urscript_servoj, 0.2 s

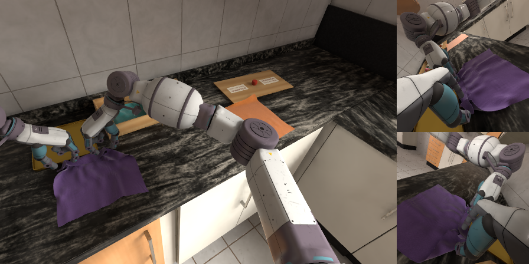R joints 121 27 -76 73 -69 76 130, 838 -1 40, 0 0 -100, -7 100 0, 22, tips 22 29 153, 23 88 155, 9 54 93. L joints 120 40 -75 80 111 -75 -48, 832 132 42, 1 0 -100, -7 100 0, 22, tips 21 -29 153, 23 -88 155, 9 -54 93. Torso joints 301. Base. Camera 226 -8 662, 61 -38 -70, -47 -88 7
servoj([2.1146, 0.4721, -1.3281, 1.2787, -1.2025, 1.3253, 2.2710]) # right
rq_move(208) # right
set_thumb([0.022, 0.029, 0.153]) # right
set_index([0.023, 0.088, 0.155]) # right
set_middle([0.009, 0.054, 0.093]) # right
servoj([2.0978, 0.7002, -1.3062, 1.3988, 1.9320, -1.3155, -0.8429]) # left
rq_move(208) # left
set_thumb([0.021, -0.029, 0.153]) # left
set_index([0.023, -0.088, 0.155]) # left
set_middle([0.009, -0.054, 0.093]) # left
set_torso([0.301])
set_base([0.000, 0.000, 0.0000])

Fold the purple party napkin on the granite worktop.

servoj([2.1289, 0.4726, -1.3225, 1.2798, -1.1966, 1.3376, 2.2799]) # right
rq_move(209) # right
set_index([0.023, 0.087, 0.155]) # right
servoj([2.1102, 0.6998, -1.2977, 1.4008, 1.9347, -1.3298, -0.8321]) # left
set_thumb([0.022, -0.029, 0.153]) # left
set_index([0.023, -0.087, 0.155]) # left
set_middle([0.008, -0.054, 0.093]) # left
set_base([0.000, 0.000, 0.0003])
